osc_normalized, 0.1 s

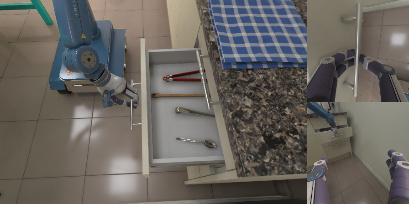R 604 -329 197, 46 85 -24, 88 -48 -1, 126, tips 0 -75 146, 12 74 147, -12 74 147. L 672 383 38, 13 46 -88, 0 -89 -46, 4, tips 0 9 144, 12 -12 146, -12 -10 146. Camera 948 457 602, -44 1 -90, 3 100 -1

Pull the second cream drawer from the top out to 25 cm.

[0.000, 0.000, 0.000, 0.000, 0.000, 0.000, -1.00, 0.000, 0.000, 0.000, 0.000, 0.000, 0.000, 0.000, 0.000, 0.000, -0.002, -0.043, 0.000, -0.005, -0.006, 0.000, 1.00, 0.000, 0.000, 0.000, 0.000, 0.000, 0.000, 0.000, 0.000, 0.000]
